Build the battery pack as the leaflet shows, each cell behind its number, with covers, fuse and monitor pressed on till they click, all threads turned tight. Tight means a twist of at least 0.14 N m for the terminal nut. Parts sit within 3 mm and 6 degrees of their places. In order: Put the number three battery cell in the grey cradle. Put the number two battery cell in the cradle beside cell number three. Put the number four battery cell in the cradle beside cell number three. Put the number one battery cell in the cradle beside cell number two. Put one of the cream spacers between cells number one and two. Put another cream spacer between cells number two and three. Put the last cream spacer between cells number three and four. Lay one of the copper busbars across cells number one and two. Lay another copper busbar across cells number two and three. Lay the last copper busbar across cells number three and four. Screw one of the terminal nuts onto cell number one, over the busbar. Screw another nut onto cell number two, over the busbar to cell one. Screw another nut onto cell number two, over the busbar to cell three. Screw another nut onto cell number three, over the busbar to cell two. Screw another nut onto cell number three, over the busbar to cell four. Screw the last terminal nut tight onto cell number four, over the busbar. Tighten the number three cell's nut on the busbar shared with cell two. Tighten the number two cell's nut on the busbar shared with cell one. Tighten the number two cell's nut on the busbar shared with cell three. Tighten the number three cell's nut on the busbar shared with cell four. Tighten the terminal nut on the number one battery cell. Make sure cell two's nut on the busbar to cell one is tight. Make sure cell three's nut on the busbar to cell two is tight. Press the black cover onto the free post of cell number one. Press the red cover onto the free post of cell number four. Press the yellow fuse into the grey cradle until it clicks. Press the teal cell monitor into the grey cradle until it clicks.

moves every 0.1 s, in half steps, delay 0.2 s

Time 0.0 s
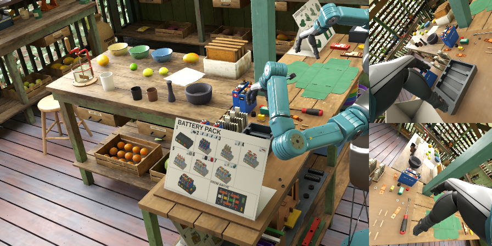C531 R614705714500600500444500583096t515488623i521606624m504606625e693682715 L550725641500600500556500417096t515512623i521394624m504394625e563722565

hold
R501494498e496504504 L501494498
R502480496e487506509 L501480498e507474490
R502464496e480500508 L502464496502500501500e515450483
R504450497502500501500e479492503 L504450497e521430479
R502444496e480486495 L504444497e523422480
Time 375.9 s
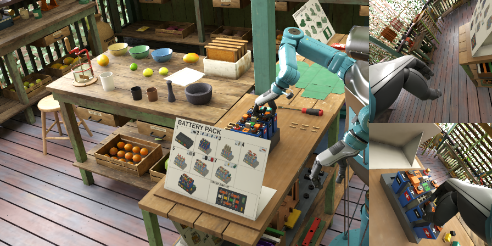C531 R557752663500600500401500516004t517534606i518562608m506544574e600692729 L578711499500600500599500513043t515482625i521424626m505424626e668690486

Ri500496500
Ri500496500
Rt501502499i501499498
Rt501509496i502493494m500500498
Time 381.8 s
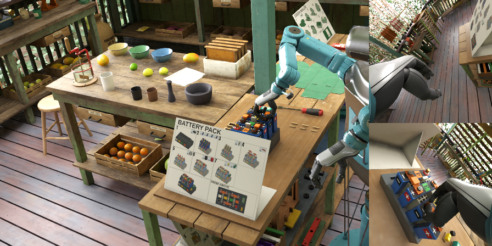C531 R557752662500600500401500517003t518532607i518557609m506543574e600691728 L578711499500600500599500513043t515482625i521424626m505424626e668690486

Rt501511495i501493494m500500498
Rt502517491i503487489m500500497
Rt502519489i504483487m500500497
R501500503500514500500t501517490m500500497
R503500504500532500500t501512493i503486491m500500497
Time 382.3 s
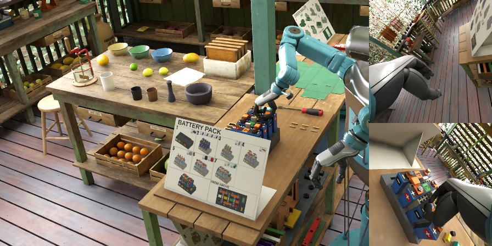C531 R556752662500600500401500517000t519536605i519556608m506543572e600691728 L578711499500600500599500513043t515482625i521424626m505424626e668690486

R499500502500544500500m500500497
R498502499500548500500t498497504i499501503m500500505
R500502500500548500500t498500503i500499502
R499502502500546500500t499501503e476488459
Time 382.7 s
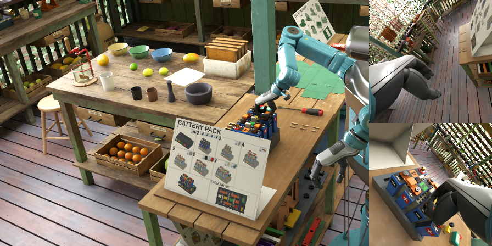C531 R556752663500600500406500535000t519542603i519552606m506543568e597689724 L578711499500600500599500513043t515482625i521424626m505424626e668690486

R499504502500530500500t500502499i501497498m500501501
Rt501508496i502491495m500500497
Rt500503498i501495497
Rt500499500i501499499m500500497
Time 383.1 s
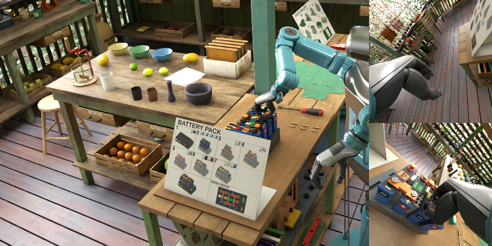C531 R556752662499600500421500561000t518542606i519553608m507543574e592687717 L578711499500600500599500513043t515482625i521424626m505424626e668690486

R500500500500500500500m500500497
Ri500499500m500500497
Ri500499500m500500497
hold
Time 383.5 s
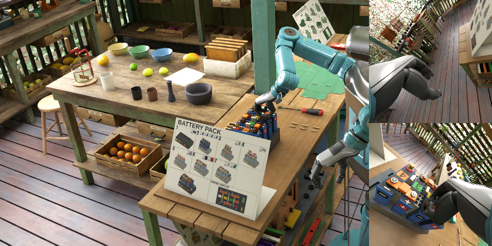C531 R556752663499600500421500562000t518541605i520552607m507543570e592687716 L578711499500600500599500513043t515482625i521424626m505424626e668690486

hold
R499502502500522500500m500500501
R499504502501540498500t500499501i500501500m500500502
R498504499501532498500t499494501i499507500m500500504
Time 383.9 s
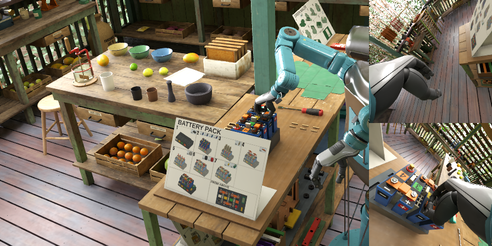C531 R556752663499600500421500562000t518540605i520552608m507543567e592687716 L578711499500600500599500513043t515482625i521424626m505424626e668690486

Rt500491502i499511500m500500506
R500498500t500491503
R502494501t500492502i499506501
R500488500i499502501
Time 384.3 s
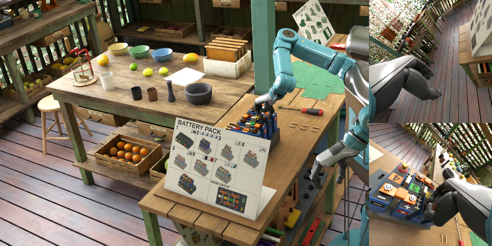C531 R556752663500600500435500576000t518537605i519558607m507543571e590687712 L578711499500600500599500513043t515482625i521424626m505424626e668690486

R500484500t500499499i499500500
R500488500t500501499
Ri500499500
Rt500501500
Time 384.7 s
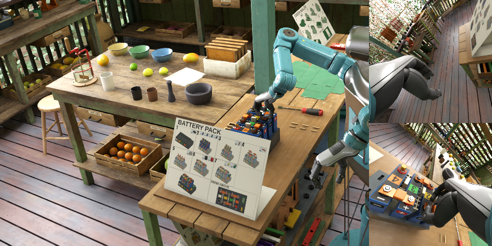C531 R556750663500600500435500576009t518530607i518564608m507543574e590686712 L578711499500600500599500513043t515482625i521424626m505424626e668690486

hold
hold
R500500500500482500500
R500500500500462500500
R502500501500440500500e530506548
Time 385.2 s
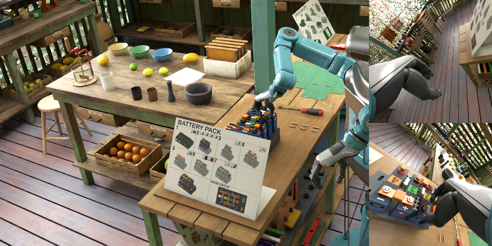C531 R556749663500600500434500575007t518531607i518563608m507543574e590686712 L578711499500600500599500513043t515482625i521424626m505424626e668690486

R503500499500426500500
R503500499500426500500
R503500499500440500500
R502510501500464500500
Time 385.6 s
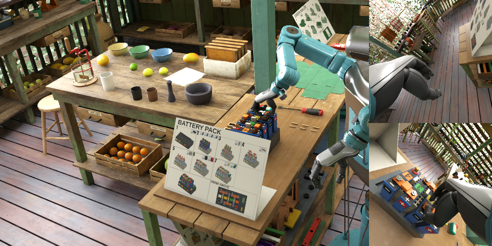C531 R556749663500600500408500539007t518531607i518563608m507543574e595688721 L578711499500600500599500513043t515482625i521424626m505424626e668690486

R500522500498484499500
R500518500
hold
R500500500500500500500
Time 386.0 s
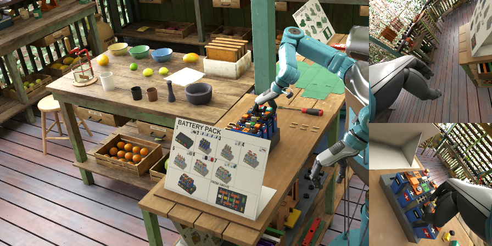C531 R557752663500600500401500517007t518531607i518563608m507543574e600692729 L578711499500600500599500513043t515482625i521424626m505424626e668690486

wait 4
Ri500499500
Rt500504500i501495500
hold
Rt500504500i501495500
Ri500495500
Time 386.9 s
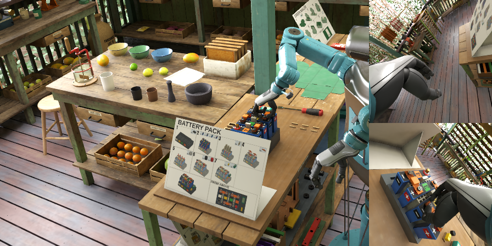C531 R557752663500600500401500517006t518532607i518561608m507543574e600692729 L578711499500600500599500513043t515482625i521424626m505424626e668690486

Rt500497500i500495500
Rt500499499i500498499
R502502501t501508495i502492494m500500498
Rt501516491i503486489m500500497
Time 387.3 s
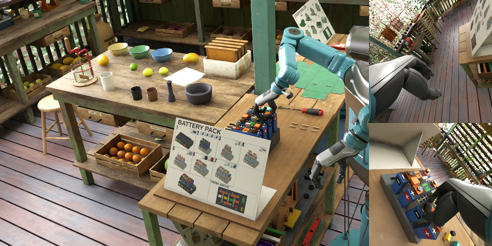C531 R556752662500600500401500517001t518534607i518556609m507543574e600692729 L578711499500600500599500513043t515482625i521424626m505424626e668690486

Rt502519489i504482487m500500497
Rm500500497
R502500505500514500500t501518489i504482487m500500497e495488488
R501500503500532500500t501514492i503486491m500500497
